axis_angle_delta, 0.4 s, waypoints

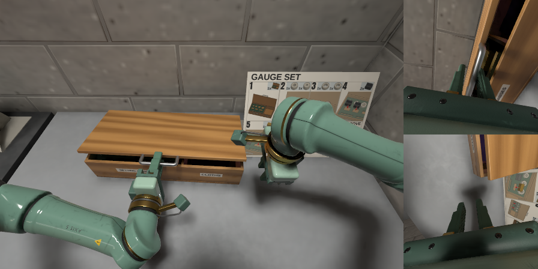R 362 -155 183, 16 -1 -99, 99 -1 16, 22. L 410 117 157, 99 -4 -14, -14 0 -99, 23. Base. Head 0 50. Camera 125 0 605, 64 0 -77, 0 -100 0

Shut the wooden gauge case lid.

right position: 0.0 0.0 0.0
left position: -0.9 0.1 -2.9; gripper: 2.2
base: 0.0 0.0 0.0
